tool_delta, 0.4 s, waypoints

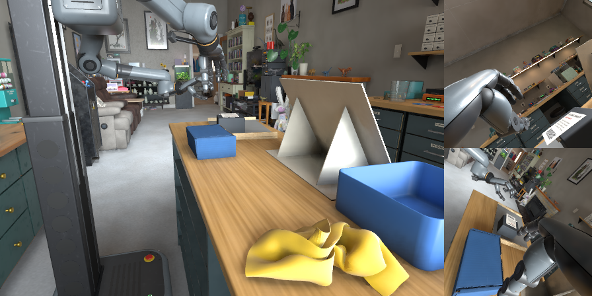R -37 44 919, 4 98 21, 22 -21 95, 96, tips 17 -13 122, 29 106 123, 6 107 125, -18 107 121. L -69 110 1356, 84 53 -14, -52 85 8, 36, tips 17 -21 123, 26 -73 124, 6 -73 125, -13 -40 67. Base. Camera 1096, 0 27 96, 100 1 0

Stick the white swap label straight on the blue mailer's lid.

R499480593500500500500t500501500i500500500m500500500r500500500 L499581550500500500501t500500500i500500500m500500500r500500500 B500500500
